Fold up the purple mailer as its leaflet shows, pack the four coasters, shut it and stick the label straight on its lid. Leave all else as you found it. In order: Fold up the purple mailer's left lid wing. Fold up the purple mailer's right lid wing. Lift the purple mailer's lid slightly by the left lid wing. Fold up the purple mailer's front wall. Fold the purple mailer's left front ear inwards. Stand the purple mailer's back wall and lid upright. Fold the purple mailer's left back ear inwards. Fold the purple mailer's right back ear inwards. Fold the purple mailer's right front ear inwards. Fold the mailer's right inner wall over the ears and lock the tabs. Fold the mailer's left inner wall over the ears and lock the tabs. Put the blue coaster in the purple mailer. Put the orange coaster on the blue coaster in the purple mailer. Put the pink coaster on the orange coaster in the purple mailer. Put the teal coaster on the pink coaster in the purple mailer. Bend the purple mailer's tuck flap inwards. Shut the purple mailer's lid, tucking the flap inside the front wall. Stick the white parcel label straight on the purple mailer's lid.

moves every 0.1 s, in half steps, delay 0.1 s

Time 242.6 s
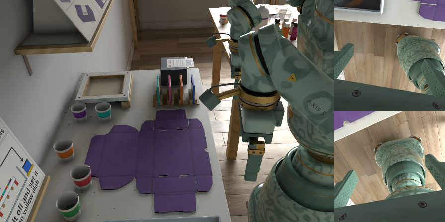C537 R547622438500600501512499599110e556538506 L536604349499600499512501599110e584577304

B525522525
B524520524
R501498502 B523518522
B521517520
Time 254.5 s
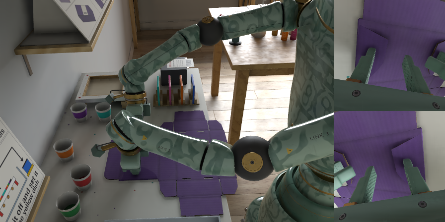C537 R471660424500593463498537593045e532591478 L471660398498593537499463593045e540611355

hold
hold
R499506498
hold
hold
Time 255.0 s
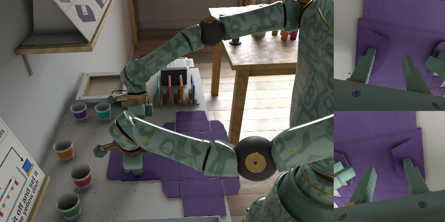C537 R473660424500593463498537593045e534591478 L473660397499593536499464593045e542610354

R497502499500500500500 L499486494497500499500
L498472485493500500500
L497470476486500499500
L501480469478500499500
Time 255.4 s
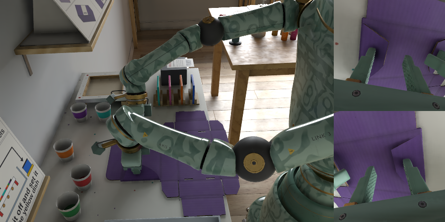C537 R473660424500593463499537593045e534591478 L473656395499595532499468595045e541610353

L498492469476500498500
L498506469474500499500
L499516466474500499500
L499520466475500501500
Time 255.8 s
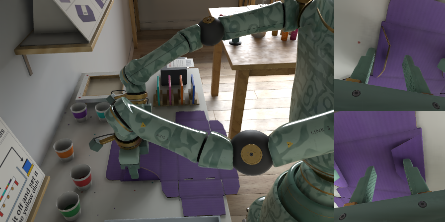C537 R473660424500593463499537593045e534591478 L472656389500599515498485599045e540606355

L498514478484500500500
hold
hold
hold
R502462503500500500540 L500500500500500500475
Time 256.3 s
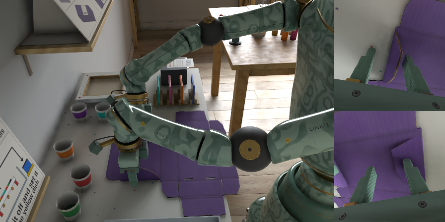C537 R473660424500593463498537593045e534591478 L472658385500600505498495600045e539605356

R501426506500500500540
R500426504500500500540
R505456501500500500532
R518482503505500504500
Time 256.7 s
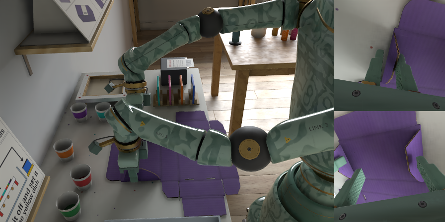C537 R473649424500593463499537593087e533584482 L472658385500600505498495600020e539605356

R538500510511502510500
R567510516516502516500e508456565 L503498501
R591514520521502520500
R602516523525504522500
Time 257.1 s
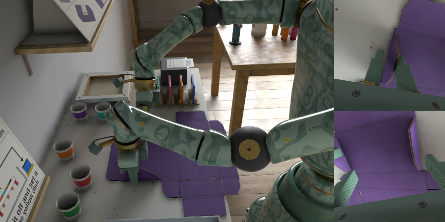C537 R480648426493595470497530595110e534578492 L472658385500600505498495600020e539605356

R604516522526504524500
R602516523525504522500
R597516522525504522500
R575524516520504518500
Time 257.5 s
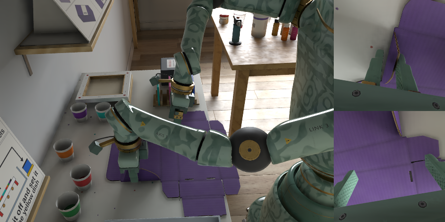C537 R499651430477596486497514599110e536566498 L472658385500600505498495600020e539605356

R550532510513502511500
R526538505508500505500
R508538502
R503532501
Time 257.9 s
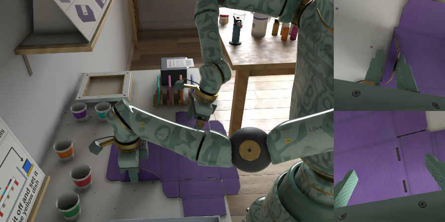C537 R514657433466594498498501600110e535565493 L472658385500600505498495600020e539605356

R502526499
R502514499
R500506500
hold
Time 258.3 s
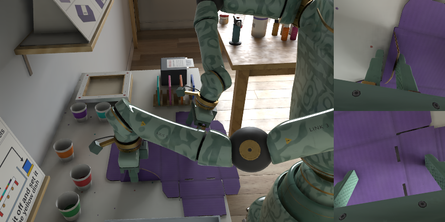C537 R514663433465594500498499600110e534569492 L472658385500600505498495600020e539605356

hold
L500500500500500500497
hold
L500500500500500500497
hold
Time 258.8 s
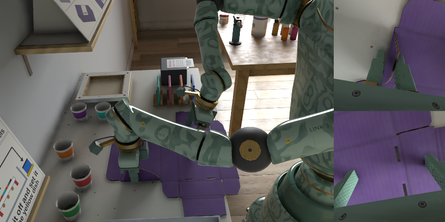C537 R514663433466594500498499600110e534569492 L472658385500600505498495600017e539605356

L500498500500500500497
hold
L500498500500500500497
L500500500
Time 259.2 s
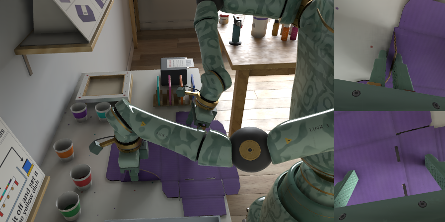C537 R514663433466594500498499600110e534569492 L472658385500600505498495600011e539605356

L500500500500500500497
hold
hold
hold
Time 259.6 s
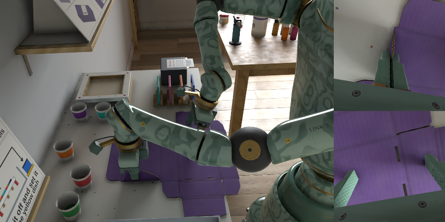C537 R514663433466594500498499600110e534569492 L472658385500600505498495600002e539605356

R500508500 L503492501499500503500
R500512500 L507478500500500504500
R500514500 L520458502500500507500
L534436503500500512500
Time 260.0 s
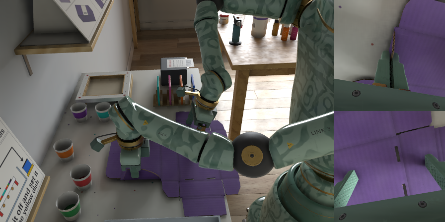C537 R514663433465594500498499600110e534569492 L473656385498600505498495600002e540607354

L547428505501500513507
L561428506502500511500
R500516500499502498500 L571438507502500511500e515500435
L580450506503500512500e518496432
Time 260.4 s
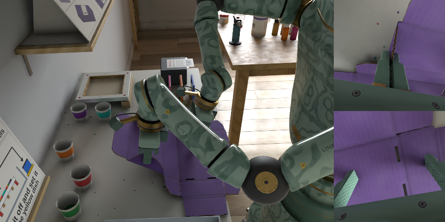C537 R514663433465594499497500600110e534569493 L484641385484599503498496600003e544612342

L586464505504498511500e520498435
L591476504504498511500e521498441
L573488506502498508500e516496456
L537496504503498501507
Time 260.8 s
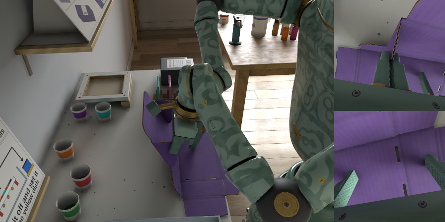C537 R514663433465594500497499600110e534569492 L502634385472596503499496600004e548612328

hold
hold
hold
L500498500501500502500
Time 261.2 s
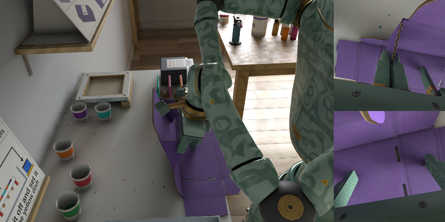C537 R514663433465594500497499600110e534569492 L504634385473596504498496600003e549611326

hold
hold
hold
L501498502503500501523
hold
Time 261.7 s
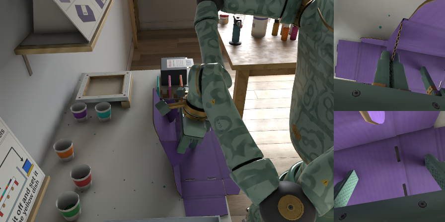C537 R514663433465594500497499600110e534569492 L504634385473596503498496600003e549611325

hold
L497500499
L510502494508500498500
L537508485520500495500
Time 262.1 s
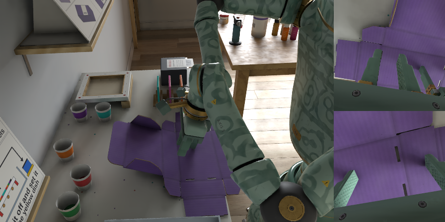C537 R514663433465594500497499600110e534569492 L505633385472596505498494600026e549612325

L543508482522500494500
L523504488
L503502498503500498500
hold
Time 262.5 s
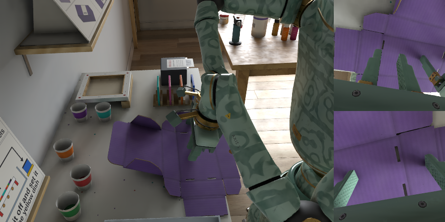C537 R514663433465594500497499600110e534569492 L511634383475595516498483599026e555616318

hold
L537524520495502496474e502512511
L573548541490502492500e501516518
L587558549488500488500e497516523
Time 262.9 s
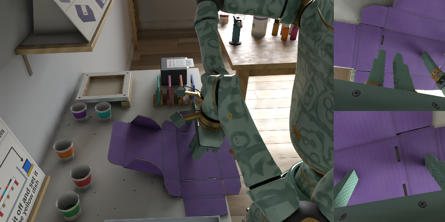C537 R514663433465594500497499600110e534569492 L517638385477596514498485599000e556617319

L586556547488500488500e495512526
L588556546488502488500e493514532
L588554546489502490500e492516537
L585552545491502489500e485508541
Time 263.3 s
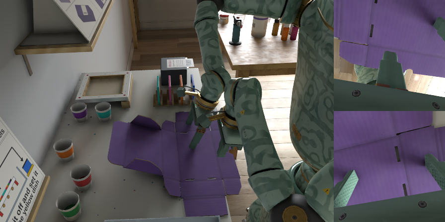C537 R514663433465594500497499600110e534569492 L533649394484598507498493600000e555620325

L577548543491500489500e482500541
L554534528493500492500e487502533
L531522517496500498500e498508520
L509524507499500505500
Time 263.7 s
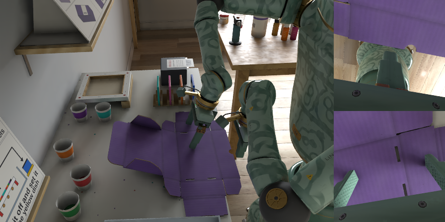C537 R514663433465594500497499600110e534569492 L550659403490600500498500600000e552621333

L495532503501500513500
L489540502501502521500
L488542500500502523500
L493528500500500516500
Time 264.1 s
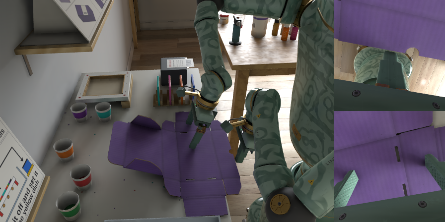C537 R514663433465594500497499600110e534569492 L549667404479598499498500600000e556627334

hold
hold
hold
L490500499
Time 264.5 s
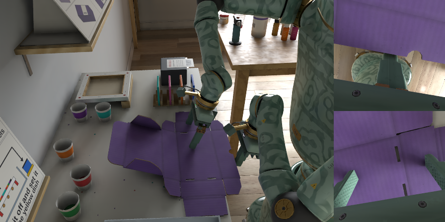C537 R514663433465594500497499600110e534569492 L548669404474597499498500600000e560630334

L484500500
L484498500
L488496500
L490490499
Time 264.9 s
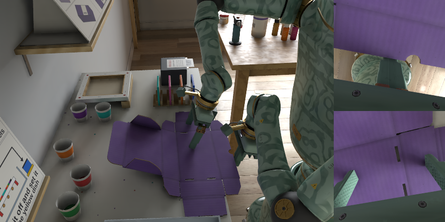C537 R514663433465594500497499600110e534569492 L547669404475597499498500600000e559630333

L489482502e494496501
L487474501503500501500
L483466503505500497500
L478460502510500489500
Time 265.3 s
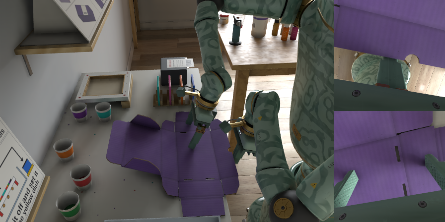C537 R514663433465594500498499600110e534569492 L546666403475597500498499600000e558629333

L473456502513500483500
L466458501516502476500
L463462501518504475500
L461470497517502481500
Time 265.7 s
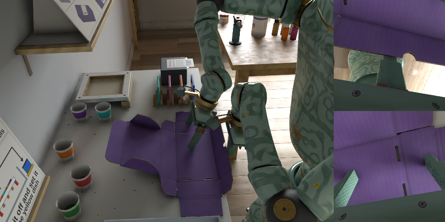C537 R513663433465594500499499600110e534569492 L541657404491599511498489599000e555624330

L461480497515502486500e504500491
L461492497512500493500e510510497
L459504497511500498500e513516499
L456518496507500500500e515520505
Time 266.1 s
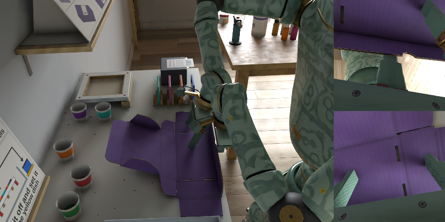C537 R513663433465594500499499600110e534569492 L533654404500598521498479598000e556623328

L455526499
L469520499
hold
L492506498
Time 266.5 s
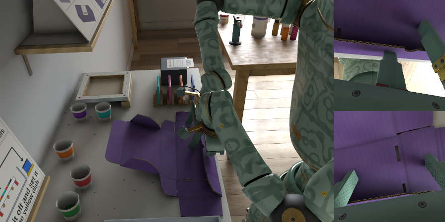C537 R514663433465594500499499600110e534569492 L527657403500597524498476597000e558626330

hold
L494506497
L507498477501498502500
L525488448504498502500
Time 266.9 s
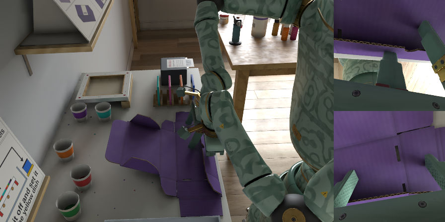C537 R514663433465594500499499600110e534569492 L527657403500597524498476597000e558626330

L538488427508498505500
L543496419511498507500e581510413
L542504422514498508500e599514416
L538508427514496508500
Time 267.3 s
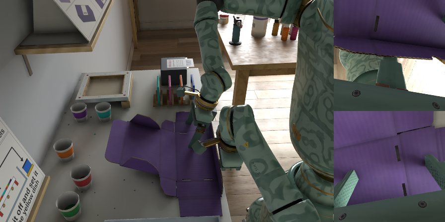C537 R514663433465594500498499600110e534569492 L534655390496595530498470595000e568627314

L525518444510498506500
L510530466505498504500
L496528481
L486516488500500500500
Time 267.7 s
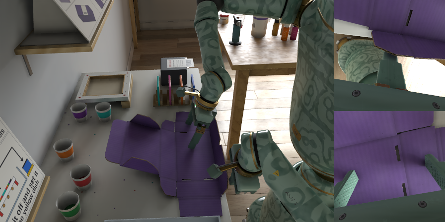C537 R514663433465594500498499600110e534569492 L539659377491592537498463593000e586628302

L469506491
L452502494
L445500505e469508526
L447500517e462512534
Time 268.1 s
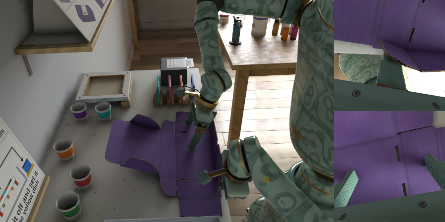C537 R514663433465594500498499600110e534569492 L532661376491592537498463593000e584628303

L456500531
L467500543
L484500547
L498500548
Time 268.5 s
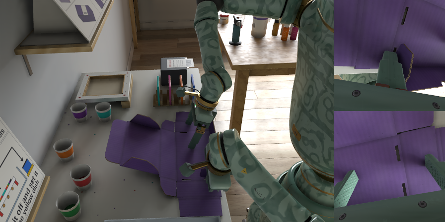C537 R514663433465594500498499600110e534569492 L524661381491593537498463593000e576630311

L512498548
L524498544
L524500532
L515500517
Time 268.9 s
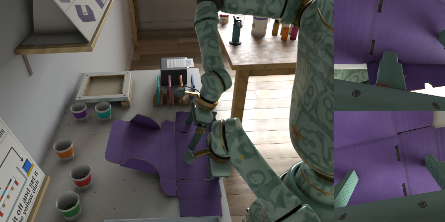C537 R514663433465594500498499600110e534569492 L527661392491593537498463593000e573632316

L502492503
L491478493e492492498
L482450481e479474489
L478424474e463454477
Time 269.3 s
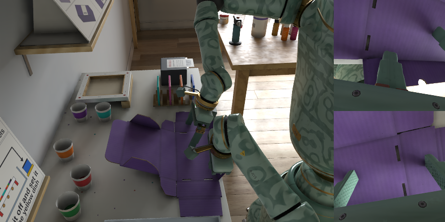C537 R514663433465594500498499600110e534569492 L527658393491592537498463593000e572632317

L481438479
L490474492
hold
L500500500
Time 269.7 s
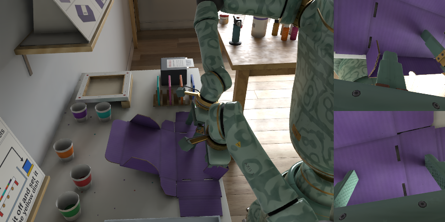C537 R514663433465594500498499600110e534569492 L524647389491592537498463593000e566625314

hold
hold
hold
hold
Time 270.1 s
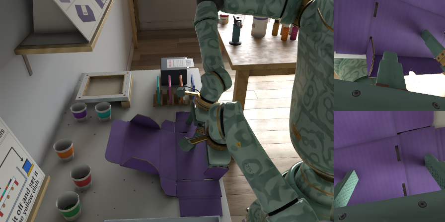C537 R514663433465594500498499600110e534569492 L524647389491592537498463593000e566624314

R504494502498500497494 L463504485505502497500
R504476502 L425508468510506494500
R497474499 L411510460514506492500e488498514
R502488499 L415510462514506492500e481498523
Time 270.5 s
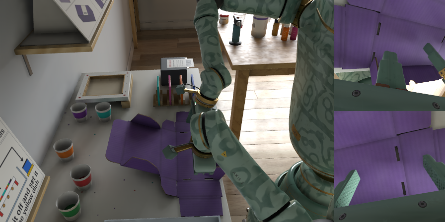C537 R514660433466594499498500600104e535568493 L513648384495591542499458591000e565624314

R504498491500500507500 L419512469513506490500e468492533
R508500479499500514500 L423514480511508487500
R517502462500502523500 L434518495509512481500
R524502451499502531500e489524434 L445518509506516475500
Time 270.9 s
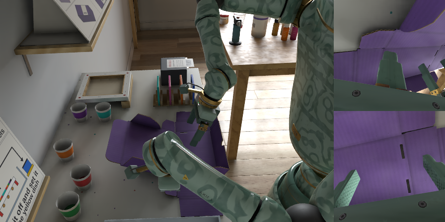C537 R515659430459591499499500600104e534567491 L496651379506586550500449586000e558622321

R525500448500502532500e490544441 L454518513504516475500
R523500452499502531500e495558447 L461514513501514478500
R520500456498502529500e498560453 L471512510503510485500
R520500460499500526500e502556457 L482508508501506490500
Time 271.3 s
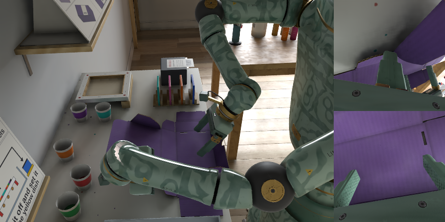C537 R520659419440580500500500600104e532575478 L487654381527581552500446584000e545611337

R515498470500500519500e504546472 L493516504500504496500
R508498486e504534491 L504534502
R502506496499500503500e501528506 L507540500
R500512500e503528510 L503524498
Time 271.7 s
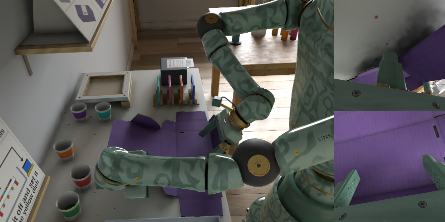C537 R522659414432573500500500600104e533585472 L486660382531579552500445584000e540605347

R500516500e503528510
R503518501e505530509
R503516501e504526507
hold
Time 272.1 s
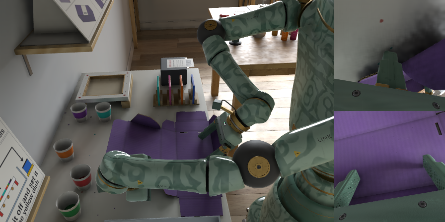C537 R522662414431572500500499600104e534591473 L486661382531580552500445584000e540606347

R501514502
hold
hold
L508500502
L520498502
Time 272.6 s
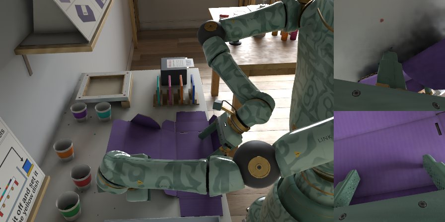C537 R522662414430571501500499600104e534592473 L486661382531580552500445584000e540607347

L524496502499500503500
L523494503500498504500
L525492504501492513500
L525488504502486522500
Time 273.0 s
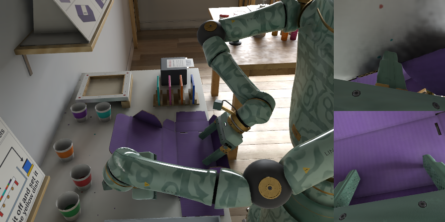C537 R522662414430572500499499600104e534592473 L490660382528581552501446584000e545614339

L530486503501482525500
L533486504501484525500
L537486504501488518500
L541488506502494511500e541524471
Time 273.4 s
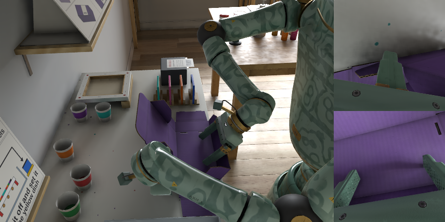C537 R522662414430572500499499600104e534592474 L495656382506584554500446584000e557623325

L537494515
L529496525
L524502532
L521506536499500498500
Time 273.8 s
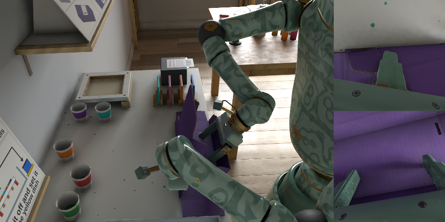C537 R522662414430572500499499600104e534592474 L502654384500584554500446584000e563627321

L518508534490500499500
L514508527481502500500
L512510521471502498500
L512512516467500499500
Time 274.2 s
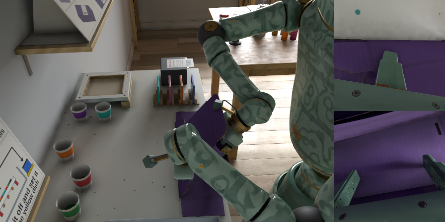C537 R522662414430572500499499600104e534592474 L506655391500588548501452588000e562627323

L516512511462500499500
L519516509464502498500
L514516504477500497500e486494520
L511514503e500506512
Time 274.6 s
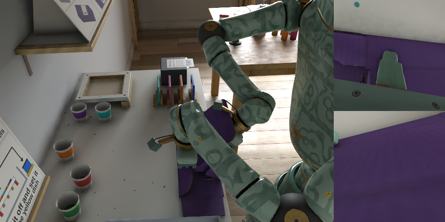C537 R522662414430572500499499600104e534592473 L508656393498597524501476597000e555621327

L509514504
L509514504500502496500
hold
L502508503511502496500
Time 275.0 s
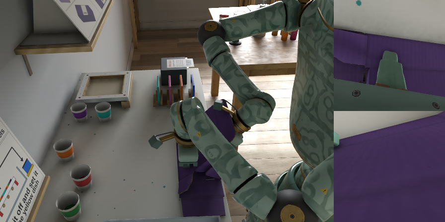C537 R523662414430572500499499600104e534592473 L509656393499598521500479598000e554622329

L495502503527502495500
L489498497536500497500
L488498491538500498500
L485500479534500499500
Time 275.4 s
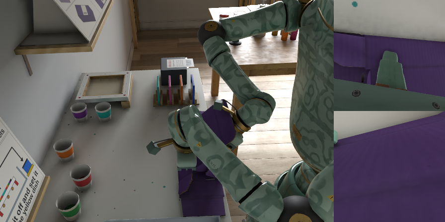C537 R523662414430572500499499600104e534592474 L508655393500593536501464593000e558625326

L482498469528500500500
L479498461516500500500
L478498459
L472502468
